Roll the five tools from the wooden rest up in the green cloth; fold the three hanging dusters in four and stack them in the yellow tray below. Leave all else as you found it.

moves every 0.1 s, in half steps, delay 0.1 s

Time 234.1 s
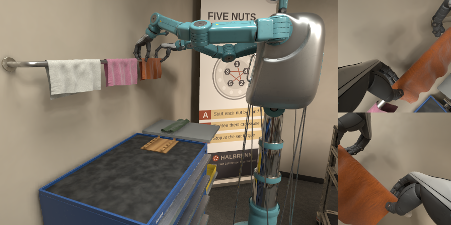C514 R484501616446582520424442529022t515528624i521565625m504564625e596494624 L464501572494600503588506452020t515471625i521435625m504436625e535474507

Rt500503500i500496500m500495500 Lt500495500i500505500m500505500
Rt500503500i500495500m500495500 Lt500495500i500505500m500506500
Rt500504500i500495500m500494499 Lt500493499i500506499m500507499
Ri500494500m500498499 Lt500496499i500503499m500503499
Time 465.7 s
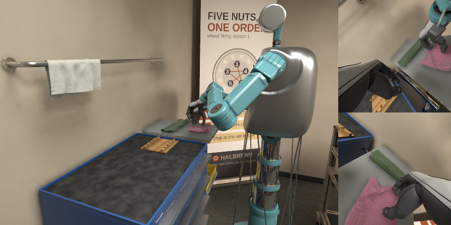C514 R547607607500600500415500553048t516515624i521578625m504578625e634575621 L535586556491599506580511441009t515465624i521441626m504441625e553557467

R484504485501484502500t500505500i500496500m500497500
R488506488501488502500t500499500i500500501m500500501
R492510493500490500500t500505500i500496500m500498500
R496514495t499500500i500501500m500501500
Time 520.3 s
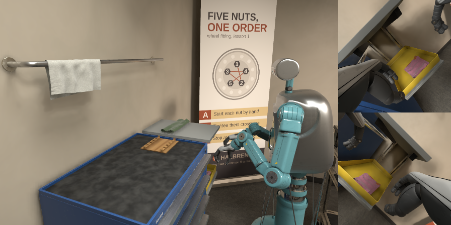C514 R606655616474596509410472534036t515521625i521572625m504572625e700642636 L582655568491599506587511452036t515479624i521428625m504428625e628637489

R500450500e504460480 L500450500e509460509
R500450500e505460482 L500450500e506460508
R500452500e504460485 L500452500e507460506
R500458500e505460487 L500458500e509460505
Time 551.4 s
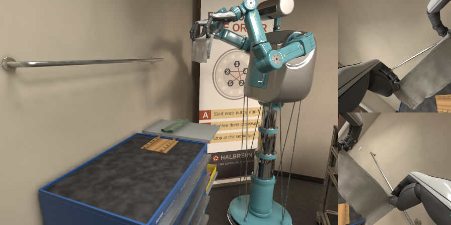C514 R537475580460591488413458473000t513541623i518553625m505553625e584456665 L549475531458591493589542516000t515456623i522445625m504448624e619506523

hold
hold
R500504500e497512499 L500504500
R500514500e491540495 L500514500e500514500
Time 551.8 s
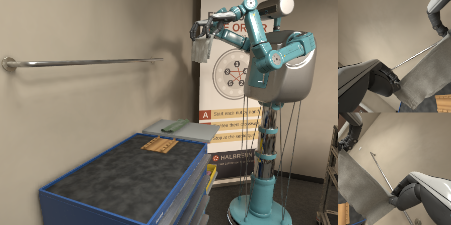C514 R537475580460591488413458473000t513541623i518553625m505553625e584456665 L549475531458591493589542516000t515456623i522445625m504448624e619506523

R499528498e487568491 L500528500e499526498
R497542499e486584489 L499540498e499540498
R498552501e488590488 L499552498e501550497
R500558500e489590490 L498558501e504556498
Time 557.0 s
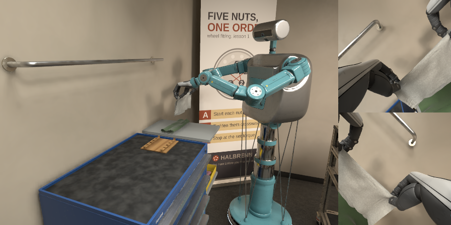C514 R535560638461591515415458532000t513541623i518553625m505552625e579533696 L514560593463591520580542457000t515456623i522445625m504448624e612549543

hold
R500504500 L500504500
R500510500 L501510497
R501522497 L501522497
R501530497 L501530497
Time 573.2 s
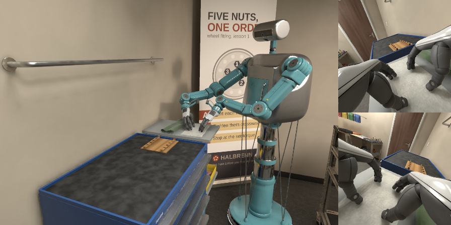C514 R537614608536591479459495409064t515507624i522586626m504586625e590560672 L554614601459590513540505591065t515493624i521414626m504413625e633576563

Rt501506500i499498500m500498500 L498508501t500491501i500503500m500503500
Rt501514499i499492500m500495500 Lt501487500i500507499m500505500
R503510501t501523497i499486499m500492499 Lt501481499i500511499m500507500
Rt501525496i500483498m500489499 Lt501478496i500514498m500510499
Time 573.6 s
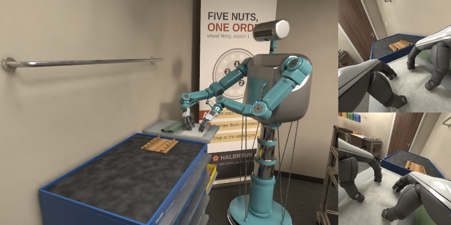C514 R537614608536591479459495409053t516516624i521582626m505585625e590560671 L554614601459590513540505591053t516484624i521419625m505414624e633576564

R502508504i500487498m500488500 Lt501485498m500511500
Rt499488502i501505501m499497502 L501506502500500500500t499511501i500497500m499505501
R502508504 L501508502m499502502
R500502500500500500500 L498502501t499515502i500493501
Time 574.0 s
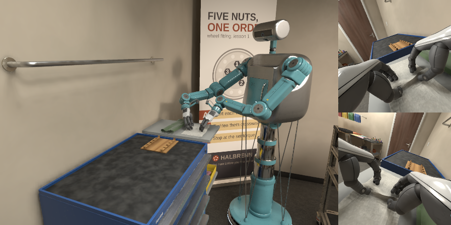C514 R538614608536591479460495409031t516528623i521572625m505576624e590560671 L554614601458590513540506591035t516474623i521427624m505423624e633576564

Rm499503502 Li500497501
Rt500497500 Lm499500501
Rm499504502
Lm499499501
Rt500505500i500494499m500495500 L500504500t500494500i500505500m500505500
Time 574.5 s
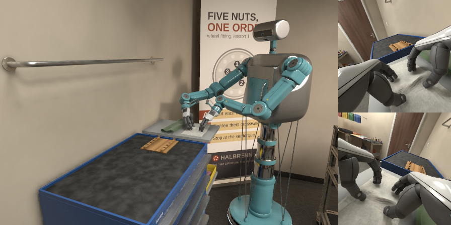C514 R538613608536591478460494409047t515515624i521578626m504577626e590560672 L554613601459590513540506591048t515485624i521422625m504423625e632576564

Ri500494500 Lt500495500
Rm500494500 Lt500495500i500505500m500506500
Rt500504500i500496500m500495500 Lt500496500i500505500m500505500
Rt500504500i500495500m500495500 Lt500496500i500505500m500505500
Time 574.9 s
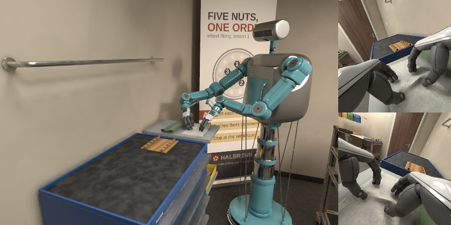C514 R537613607536591478460494409037t515520624i521572626m504572625e590560671 L554613600459590513540506591037t515479624i521427626m504427625e632576563

Ri500495500m500495500 Lt500496500i500505500m500505500
R501506502t500504500i500495500m500495500 Lt500496500i500506500m500505500
R501508502t500504500i500495500m500495500 Lt500496500i500506500m500505500
Rt500504500i500495500m500495500 L499506503t500496500i500506500m500505500
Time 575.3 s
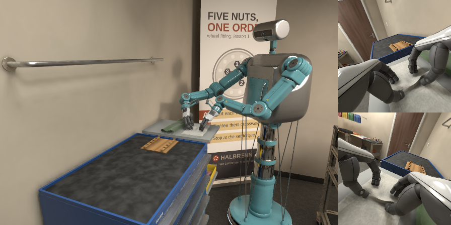C514 R537613607536591478460494409027t515525624i521566625m505567625e590560671 L554613600459590513540506591027t515475624i521434626m504432625e632576563

Rt500504500i500495500 Lt500496500i500506500m500505500
R502508504t500504500i500495500m499496501 L499508503t500496500i500506500m500505500
Rt500504500i500494500m499496501 Lt500496500i500506500m500504500
R502510504t500505500i500494500m500496501 Lt500496500i500506500m499504501
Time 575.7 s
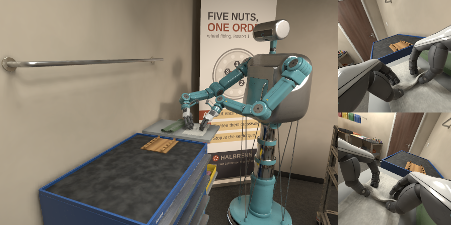C514 R537613607536591478460494409017t515529624i521560626m504562625e590560671 L553613600458590513540506591016t516470624i521441626m505437625e632576564

Rt500505500i500494500m500495500 Lt500495500i500506500m499504501
Rt500505500i500494500m500495500 Lt499495500i500506500
Rt500505500i500494499m500496500 Lt499495500i500507499m500505500
Rt500505500i500494499m500496501 Lt500495500i500507498m500505500
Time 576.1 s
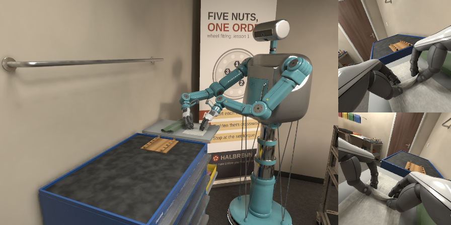C514 R537613607536591478460494409006t515534624i522553626m504557624e590560671 L553613600458590513540506591006t515465625i521448626m504441625e632576564

Rt500505500i500494499m500497501 Lt500495500
Rt499505500m500497501 Lt500494500m500503501
Rt499506500m500496501 L499510503t500493499m500503501
Rt500505500i499497499 Lt500497499m500503501
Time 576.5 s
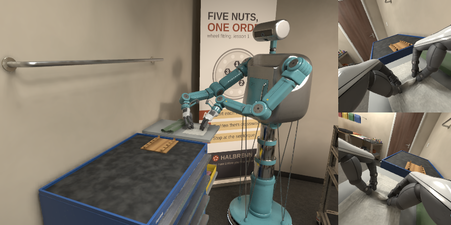C514 R537613607535591478460494409000t515536626i522549625m505553625e590560671 L553613600458590513540506591001t515463626i521449626m504446625e632576564

R502510504t500503499m500496500 L501510502i500501500m500504501
Rm500495500 Lt501490497i499504499m499500500
Ri500498499 Lt502479493i499510496m500502498
R502510505t500506499 Lt503470488i498517492m500505497
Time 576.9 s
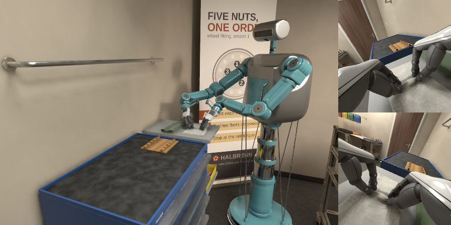C514 R537613607536591478460494409000t515535626i521549625m505550626e590560671 L553613601458590513540506591000t515462625i521449626m504447624e632576564

Rt501517495i499493497m500498498 Lt504469486i498519491m501507497
Rt502528490i498487494m500494496
Rt503535485i497482491m500491495
hold
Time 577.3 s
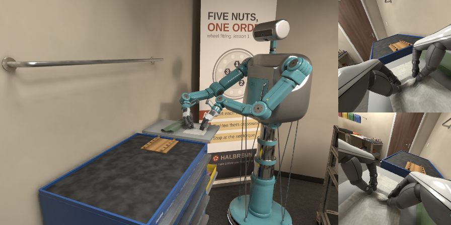C514 R538613607536591478460494409000t515536626i520548625m504550625e590560671 L554613601458590513540505591000t515461625i521449626m505448624e632576564

Ri498481491 L500510500
hold
Ri497480490
hold
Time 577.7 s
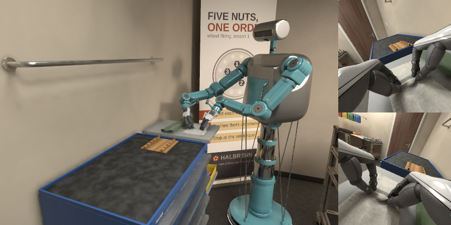C514 R538613607536591478460494409000t515537626i522549625m503550625e590560671 L554613601458590513540505591000t515461625i521449626m505448624e632576564

R500512504
hold
hold
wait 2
R500510500511500495500 L497510497508500494500e496496486
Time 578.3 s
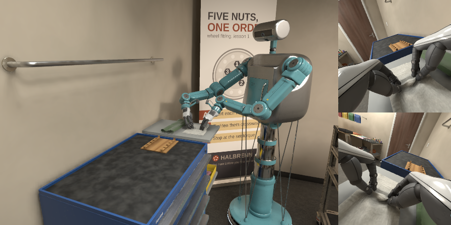C514 R538613607536591478460494409000t515538625i522550626m503550625e590560671 L554613601458590513540505591000t515461625i521449626m505448624e632576564

R499510498520500491500 L496510495517500490500e490492474
R499510503524500489500t503525490i498486494m501495497 L498510496524500489500t503478491i499514494m500504498e488492468
R501510506524502489500t501513496i499496498m501499499 L501508502522500490500t502490497i500504498m499500500e490492474
R501508508518500492500t501498499i500510501m500508501 L502508505516502491500t501504499i501490501m499493501e495494485
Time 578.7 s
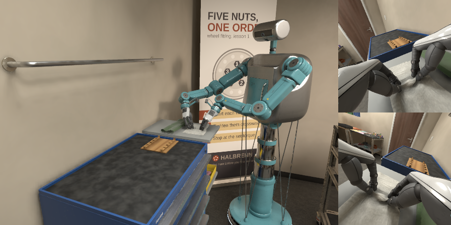C514 R538613607541591489460507409000t515538625i522550626m503550625e587554666 L553613601463590524540492591000t514461625i521449626m505448624e630574558

R503506507513500494500t500503499i499503500m500503501 L503508507508502494500t501501500i500496500m499497502e499498494
R503506507509500496500t500497499i499510500m500508501 L502508505t500507500i500490500m500491502
R502506505507500497500t500494499i500507499m501511501 L502506505t500503500i500498499m500493503
Ri500505499m501512501 L502506505t500507500i500494499m500486503
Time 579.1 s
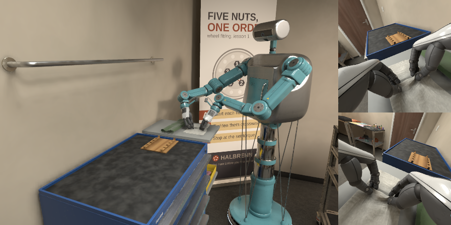C514 R538613609544590497460516410003t515538624i521557626m504554624e586552664 L554613602466589529541486590006t515464625i521441626m504445623e630574558

Rt500496500m501511502 L502506505t500502500i500500499m499490503
Rm500510503 L502508505t500506500i500495500m499484503
Rt500501500i500501500 L502508504t500502500i500498500m499487503
R500506500496500502500t501505499i500498500m499503502 Lt500505500i500495500m499484503
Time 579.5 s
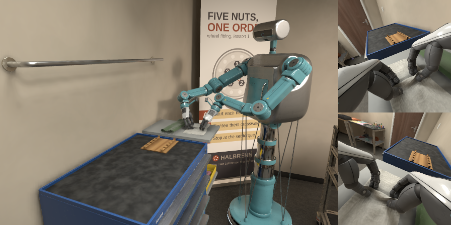C514 R538613609544590498460517410013t515533624i521561625m505561623e586551664 L554613603466589529541486590016t515469624i521437625m504438623e630574558

R499506503492500501500t501508498i500496499m499500501 L501508502m499485503
R501508506485500505500t501508498i500495499 L502510504492498501500e493496503
R501508508478500510500m500500501 L502512504483498506500m500488504e485488505
R505510511474500512500t500502500 L502514504480500509500e481484506
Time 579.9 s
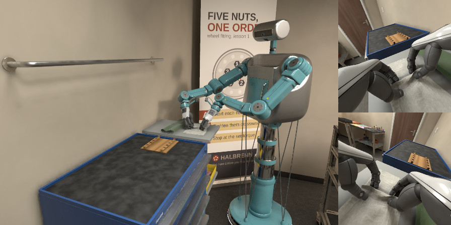C514 R538613609541591490460508409003t516540622i521557624m504559623e588557669 L555613604464590525540490591025t515473624i521434625m504431624e628572559

R505510511474500510500t500499500i500501500 L502514505480500509500m500491504e482482508
R502510510477500508500t499498501 L503516503479500507500m499493504e482482513
R501510508482500508500t499497501i500502501 L501516502483500506500e483484512
R501510506489500505500t499497501 L500514500490500502500m499495503e490490507
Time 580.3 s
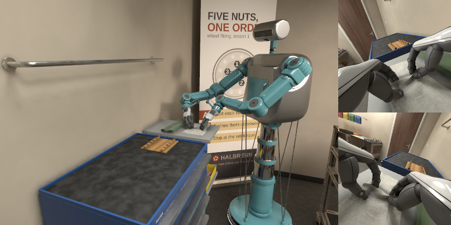C514 R539614610534590474460489409004t516540623i521557624m505559623e593564676 L555613605458590511540507591027t515473624i521434625m505429625e624568562

Rt500497501i500502501m499502502 Lm499495503
Lm499496503
Lt500501500m499497502
Rt499497501 Lm499498502
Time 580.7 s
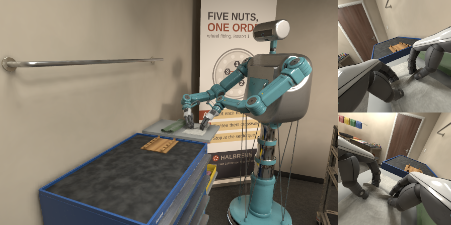C514 R539614610532590471460485409007t516538624i521559625m504560624e593565676 L555613605457590509540511591027t515473624i521434625m504430626e623568562

hold
R499510503500500500500 Lm499499502
R499510503496500502500 L499512498498500501500
R500512504490500502500m500502501 L502512499496500502500m499499502
R501512506488500503500 L503512501494500501500
R502512505489500505500 L501514502494500501500m499499501
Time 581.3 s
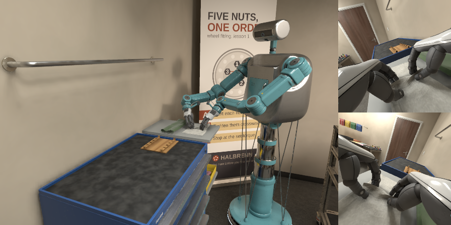C514 R539614610531589465461478411007t517538623i521559625m504560624e595566677 L555613605455589506540514590026t516473624i521434625m504431627e623568563

L500512500m499500500
L501512497
R500510500 L501510497m500502499
R500510500
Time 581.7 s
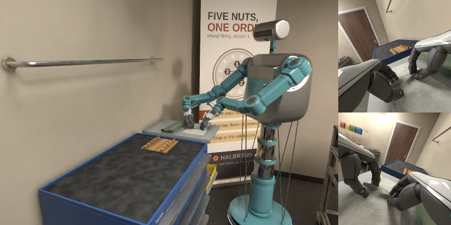C514 R539614611529588463461475411006t517539623i521559625m504561625e595567678 L555614605455589505540516590025t517472624i521434625m504431626e623568563

Lt498502500m500502499
Lm500502499
Lt497502501m500502499
Lm500502499
Lt498499500i500501500m500502499
Lt499496499i500503499m500503499
R501510502498500501500 Lt498498499i500502500m500502500
R501510502495500502500 L498508496496500500500t498500500
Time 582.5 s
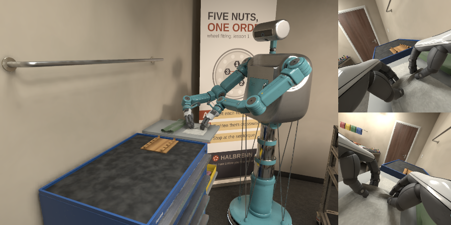C514 R539614611529588462461475411006t517539623i521559625m504561625e595567678 L556614605455589505540515590019t517469623i521436624m504435624e623568563

R502510504493500503500 L499508498494500501500t498498500i500502500m500501500
R502510504493500503500 L499508498495498502500t499494499i500505499m500502500
L498508496495498502500t499488497i499508498m500504499
L498508495492500501500t500486495i499509497m500506498
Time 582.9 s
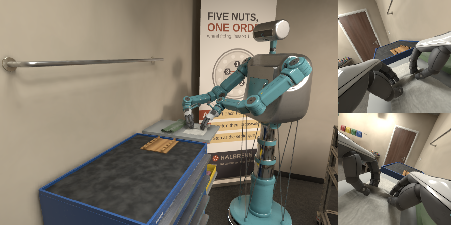C514 R539614611527587458462470413006t518540623i521559625m504561625e597568679 L555614605453588501539519590011t517464623i521440624m504437624e623568564

L498508495492500501500t501485494i499510496m500507498
R501508502 L498506496493500503500t501490496i500507498
R500508500498500501500t498499500i500498499m500499500 L499506498493500503500t501487495i500510497m500505499
R499508498496500502500t498501500i500496499m500498500 L499506498492500501500t501486494m500505499
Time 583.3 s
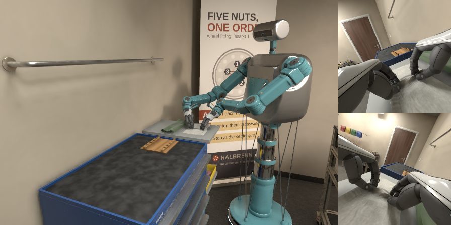C514 R539614611527586457462469413005t518540623i521559625m504561625e597568679 L555614604451587496539525589000t517458621i521444623m504442623e623568566

R498506496496500502500t498505498i500494498m500496499 L498506496492500501500t501485494i499512496m500505499
R496502491496502502500t499510496i499491497m500495498 L496504491491500504500t501484493m500506499
R495502489t500518492i499487495m500493497 L495504489493500503500i499513495
R497502493498500501500t501519491i499486494m500494497 L497504493495500502500t502483493i500514495m501506499
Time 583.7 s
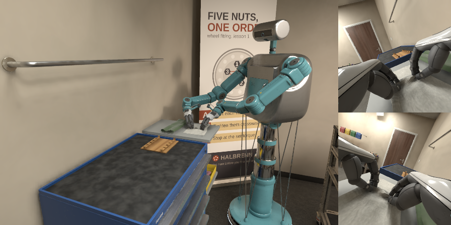C514 R538614609526586455462466414000t517543622i521556624m504557624e597568678 L554614602449586491538532587000t516458621i520444624m504445623e623568567

Rt501517493i499487495m500496498 L499504498496500502500
R499504498t501519491i499485494m501496498 L500506500i500514494
Lt501481492i499515494m500506498
Rt502519491m500496499
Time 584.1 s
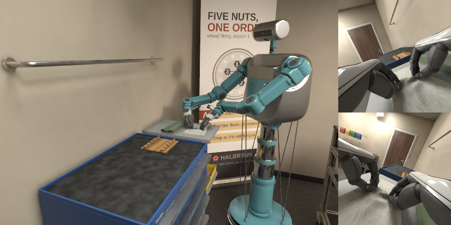C514 R538614609526585455462466414000t517544622i521557625m505555623e596568677 L554614602448585490538533586000t517458622i520444625m505445624e623568567

R500506500 L499506498499500498500
Ri499484494 Lt502481491i500516493m500507497
Rm500496498 L499508498
Rt502520491
R500506500i500483493
hold
Rt502520490m501495498
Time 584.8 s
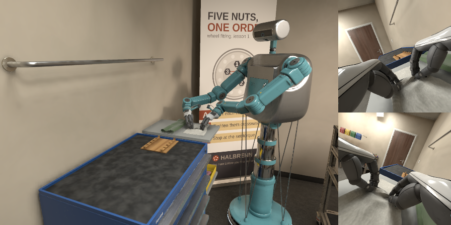C514 R538614609525585455462466414000t517545622i522556625m504554623e596568677 L554614602448585489538534586000t516458622i520444625m504446624e623567567

Rt502519491
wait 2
R500504500 L500506500
R500502500 L500504500
R500498500 L499500498
R500492500 L499496498
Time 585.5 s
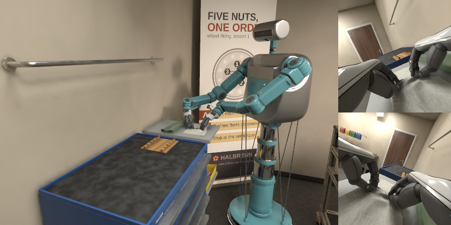C514 R538614609525585455462466414000t516546622i524555625m504554623e597568677 L554614602449585489538534586000t516458622i520444625m504446624e623567567

R500484500t501517492i496486494 L500488500t502480491
R500480500t500509496i497491496m500498500 L500480500t501486494i500513495m501505498
R500476500499500498500t500505499i498493498m500500501 L500474500498502501500t500493498i500508498m500502500
R498472501t501505498 L499472498t500494499i500507498
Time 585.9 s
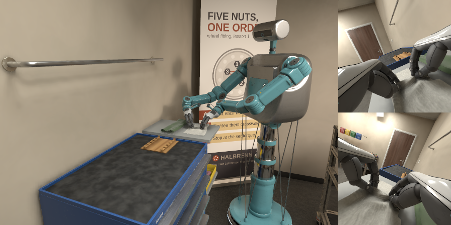C514 R538611609526585455462466414000t515546622i522555625m504554623e597568679 L554611602449585490538533586000t517458622i521444625m504445624e622567566

R498468501m500499500 L499468498499500498500t500493498
R500466500t501507498i498492497m500498499 L500466500i500507497m500504498
R500468500 L501468502t500492497i500508497
R500470500 L500472500
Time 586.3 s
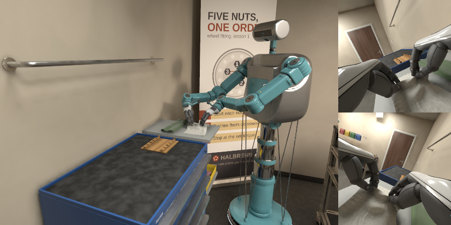C514 R538604609526585455462466414000t515545623i521555625m504555624e596568681 L554604602449586489539534586000t517458623i521444625m504445625e621565564

R500474500i499491497m500497499 L500476500
R500480500t502507497 L500480500
R498486501 L500484500e492490497
R498490501 L500490500
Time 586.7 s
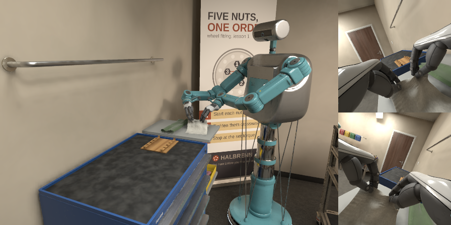C514 R538599609526585455462466414000t514545623i521556626m504555624e596568682 L554599602449586489539534586000t517458623i522444625m504445625e619563563

L500496500
R500498500
hold
hold
